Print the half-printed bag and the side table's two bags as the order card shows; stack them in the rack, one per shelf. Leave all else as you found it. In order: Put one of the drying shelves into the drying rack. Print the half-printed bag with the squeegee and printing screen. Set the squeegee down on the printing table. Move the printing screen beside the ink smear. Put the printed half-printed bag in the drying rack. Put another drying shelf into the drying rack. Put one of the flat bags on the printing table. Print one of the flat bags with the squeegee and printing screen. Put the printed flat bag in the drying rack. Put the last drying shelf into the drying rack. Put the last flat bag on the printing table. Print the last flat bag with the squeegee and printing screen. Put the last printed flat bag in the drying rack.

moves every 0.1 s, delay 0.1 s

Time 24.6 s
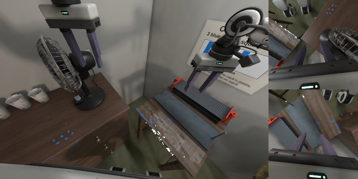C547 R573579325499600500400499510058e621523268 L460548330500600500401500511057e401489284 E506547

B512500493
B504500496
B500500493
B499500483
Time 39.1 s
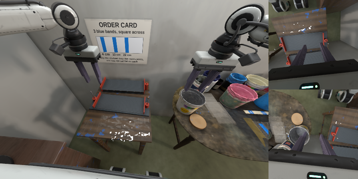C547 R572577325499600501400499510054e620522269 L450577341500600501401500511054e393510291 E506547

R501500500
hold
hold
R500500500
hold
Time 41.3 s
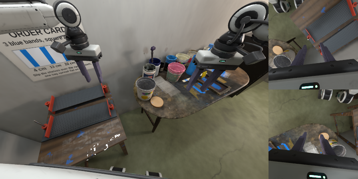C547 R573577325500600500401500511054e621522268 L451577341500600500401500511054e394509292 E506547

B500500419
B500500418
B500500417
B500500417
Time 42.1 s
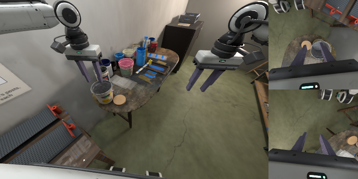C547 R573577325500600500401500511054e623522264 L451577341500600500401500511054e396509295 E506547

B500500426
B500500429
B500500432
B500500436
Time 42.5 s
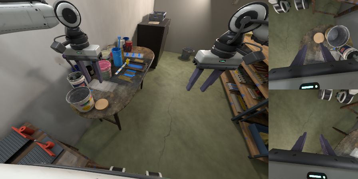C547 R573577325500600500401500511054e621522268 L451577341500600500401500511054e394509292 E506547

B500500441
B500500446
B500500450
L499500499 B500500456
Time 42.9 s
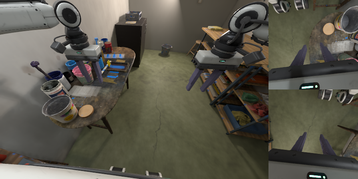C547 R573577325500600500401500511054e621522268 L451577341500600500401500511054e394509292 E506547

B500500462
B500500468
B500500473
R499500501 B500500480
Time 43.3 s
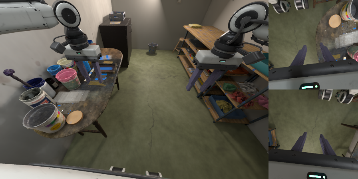C547 R573577325500600500401500511054e621522268 L451577341500600500401500511054e394509292 E506547

L499500500 B500500487
B500500493
hold
hold
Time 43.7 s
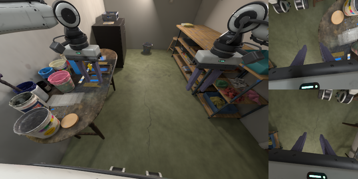C547 R573577325500600500401500511054e621522268 L450577341500600500401500511054e394509291 E506547

hold
B501500500
B505500499
B511500499
B517500499
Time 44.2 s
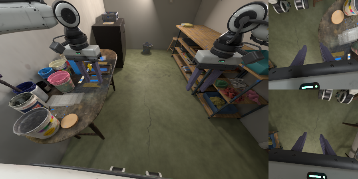C547 R573577325500600500401500511054e621522269 L450577341500600500401500511054e394509292 E506547

B523500498
B529500498
B534500497
B538500497
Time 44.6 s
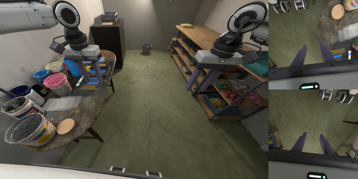C547 R573577325500600501401500511054e621522269 L450577341500600500401500511054e393509292 E506547

B543500497
B547500497
B552500496
B556499496
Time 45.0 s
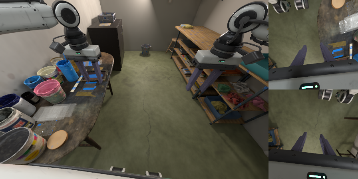C547 R573577325500600500401500511054e621522268 L450577341500600500401500511054e394509292 E506547

B559499495
B562500495
B565500495
B567500495
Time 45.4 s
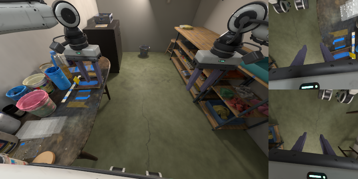C547 R573577325500600500401500511054e621522272 L450577341500600500401500511054e394509296 E506547

B569500495
B570500495
B571499495
B572499495
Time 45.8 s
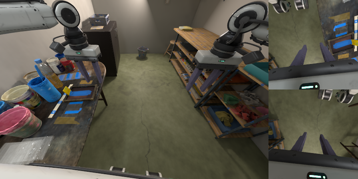C547 R573577325500600500401500511054e621522268 L450577341500600500401500511054e394509291 E506547

B572500495
B571500495
B570500494
B569499494
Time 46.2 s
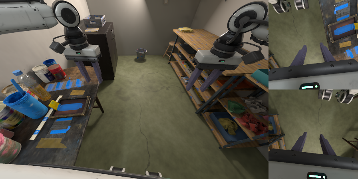C547 R573577325500600500401500511054e621522268 L450577341500600500401500511054e394509291 E506547

B567499495
B565500496
B563500496
B559500495
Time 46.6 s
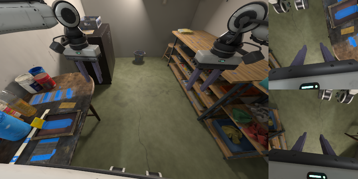C547 R573577325500600500401500511054e621522268 L450577341500600500401500511054e393509291 E506547

B555500495
B552500496
B548500497
B543500497
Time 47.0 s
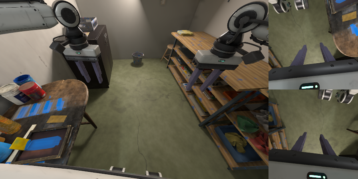C547 R573577325500600500401500511054e621522268 L450577341500600500401500511054e393509291 E506547

B538500497
B533500498
B528500498
B523500498
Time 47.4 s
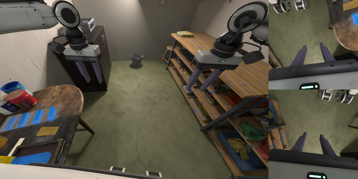C547 R573577325500600500401500511054e621522268 L450577341500600500401500511054e393509291 E506547

B517500499
B511500499
B505500499
B501500502
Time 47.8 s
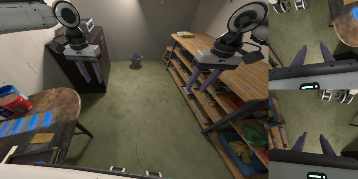C547 R573577325500600500401500511054e621522268 L450577341500600500401500511054e394509291 E506547

B500500506
B500500512
B500500518
B500500525
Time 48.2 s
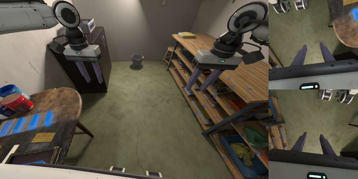C547 R573577325500600500401500511054e621522268 L450577341500600500401500511054e393509291 E506547

R499500500 L499500500 B501500530
L499500500 B501500536
B500500541
B500500546
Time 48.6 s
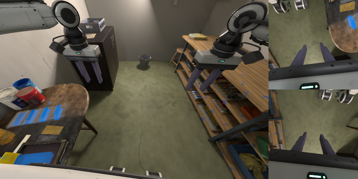C547 R573577325500600500401500511054e621522268 L450577341500600500401500511054e393509291 E506547

B500500551
L499500500 B500500556
R499500501 B500500560
B500500564
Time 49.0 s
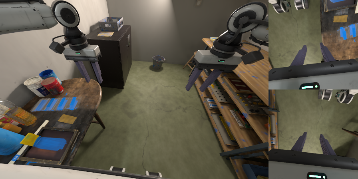C547 R573577325500600500401500511054e621522268 L450577341500600500401500511054e393509291 E506547

B500500568
B500500572
B500500574
B500500576
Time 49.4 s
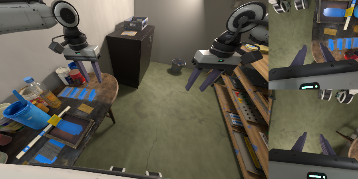C547 R573577326500600500401500511054e620522269 L450577341500600500401500511054e393509291 E506547

L500500499 B500500579
B500500581
B500500582
B500500583
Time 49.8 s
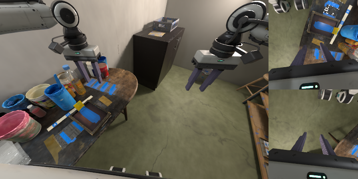C547 R573577326500600500401500511054e619522273 L450577340500600500401500511054e391509288 E506547

B500500583
B500500583
B500500583
B500500582
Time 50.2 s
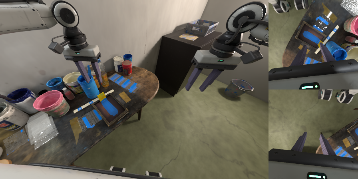C547 R573577326500600500401500511054e620522269 L450577340500600500401500511054e393509291 E506547

B500500580
B500500578
L500500500 B500500576
B500500574
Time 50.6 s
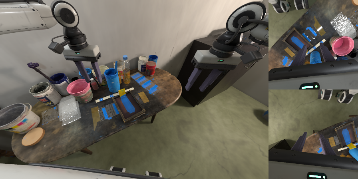C547 R573577326500600500401500511054e620522269 L450577340500600500401500511054e393509291 E506547

B500500571
B500500567
B500500564
B500500560
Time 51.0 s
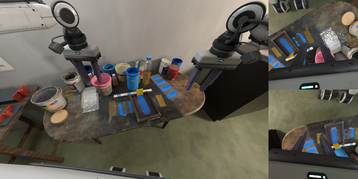C547 R573577326500600500401500511054e621522269 L450577340500600500401500511054e393509291 E506547

B500500555
B500500550
L501500500 B500500545
B500500540
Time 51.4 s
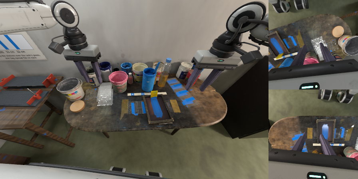C547 R573577326500600500401500511054e621522269 L450577340500600500401500511054e393509291 E506547

R501500500 B500500535
B500500529
B500500523
R501500499 B500500517
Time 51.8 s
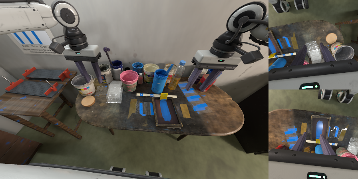C547 R573577326500600500401500510054e621522269 L450577340500600500401500511054e393509291 E506547

L501500501 B500500511
B500500505
hold
hold
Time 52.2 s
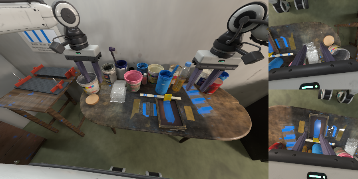C547 R573577325500600500401500511054e621522268 L450577341500600500401500511054e393509291 E506547

R499505503 L513505495498494498500
R498510507500500500503 L526511490495489496497
R498512509 L532514488494486495500
R497512509500499500506 L535515487494484494500
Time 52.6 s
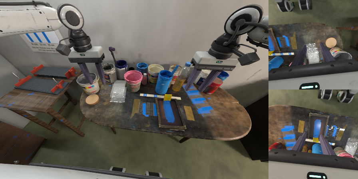C547 R573579327500600500401500511054e620523269 L456579339503600497400503502054e396510294 E506547

R497513509 L536515485493484494500e511504509
R497515511 L536515486493484494500e512503509
R497517512 L537515487494484494500
R496517513500499500505 L536515487494484494500
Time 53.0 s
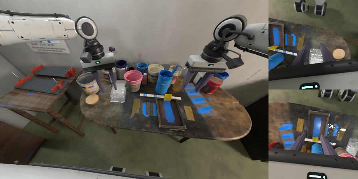C547 R571585331500600500400500510060e618525273 L472586332513599489403510477051e401512298 E506547

R496518513 L536514486493484493500
R497518513 L536514487493484493496
R497518513 L536515487494484494500e510507507
R496517513501499500505 L537515487494484494495e511506507
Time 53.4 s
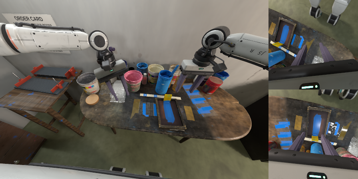C547 R570593337500600500400500509065e615528277 L488593326525595483413514452051e406516302 E506547

R496518513 L536514488494484494500e511507507
R496518513 L535514488494484494500e511509507
R496518513 L536514488494484494500e512509507
R497518513500499500505 L536514488493484493500e513509507
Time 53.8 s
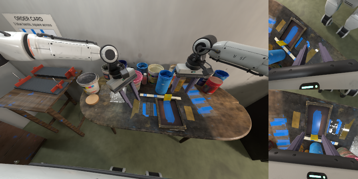C547 R568602343500600500400500508070e610532282 L506600320538591482431515429046e413520306 E506547

R497517513 L536514488493484493500
R496517513 L536515488494484494497
R497517512 L536514489494484494500
R497517511500500500504 L535513489494484494496
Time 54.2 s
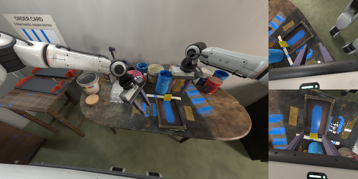C547 R567609349500600500400500507075e606535285 L520606315549585484450513415046e418523308 E506547

R498517512 L535514489494484494500
R498517511501499500500 L536515489493484494500e529496505
R498515510 L536517489493484494500e538491504
R499513509 L535520489494485494500e555477499
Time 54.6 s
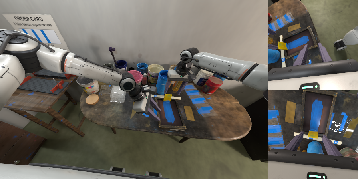C547 R566616354500600500400500506079e601539288 L536612310560579489473507404042e429524311 E506547

R499511507 L528529491495487495500e567475494
R500508505 L519536496497490497497e560491492
R500507504 L510532499499495498497
R499507503 L503524502500498499497
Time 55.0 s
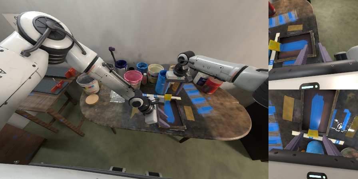C547 R565621357500600500400500506079e597542290 L548625305567574494492500400042e454518309 E506547

R500504502 L500513501500499500497
R500501501
hold
hold
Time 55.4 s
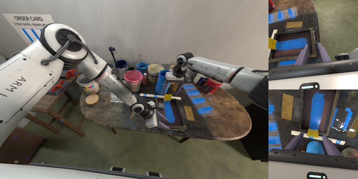C547 R565623358500600500400500506079e596543290 L549632306568574496494500400039e458522309 E506547

hold
hold
R500512501500498500500 L500508499e498509502
R500523501500497500497 L500515500500500500496
R500527500500497500500 L500516501
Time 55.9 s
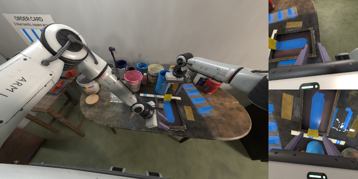C547 R565627358500600500400500504079e595545291 L549634305567574496494500400039e458526310 E506547

R501525501500498500500 L500514500500500500491
R500522500 L500513499
R500517500500500500496 L500511500e498511501
R501510500 L500506501e497508501
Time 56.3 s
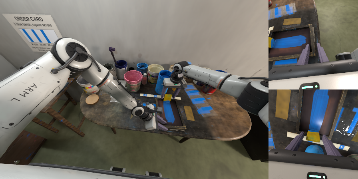C547 R565636358500600500400500502076e592549291 L549640305567574496494500400030e458530310 E506547

L500502500
hold
R499499500501500500460 L500500500500500500470
R500500500500500500460
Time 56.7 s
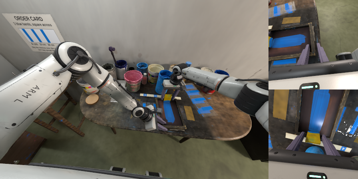C547 R566639358500600499400500502072e592551291 L549641306567574496494500400030e458532310 E506547

R500500500500500500460
R500500500500500500490
R500500500500500500490
R500500500500500500490
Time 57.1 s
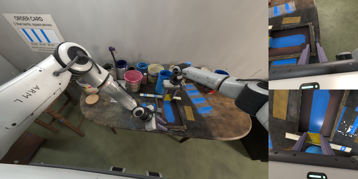C547 R566639358500600500400500502051e592550291 L549641306567574496494500400016e458532310 E506547

hold
hold
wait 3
R500486500
R498473500 L500498499
